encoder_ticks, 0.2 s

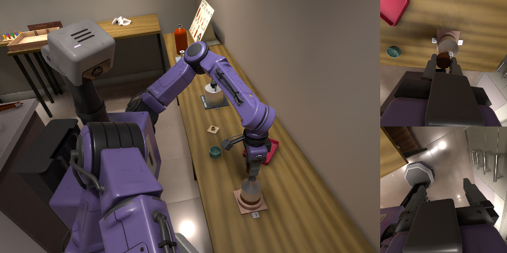R joints 160 -16 -62 108 53 -93 -38, 328 -492 289, 0 0 -100, 0 -100 0, 94. L joints 126 31 67 106 -32 -96 101, 449 83 173, 0 1 -100, 11 -99 -1, 34. Torso joints 685. Base. Camera 337 -438 800, -11 76 -65, 99 6 -9
3872,1870,1346,3274,2650,995,1615,94,3486,2405,2806,3252,1684,952,3200,34,685,0,0,2048

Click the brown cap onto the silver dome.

3872,1869,1346,3275,2650,995,1615,94,3479,2378,2812,3234,1685,963,3203,13,685,0,0,2048
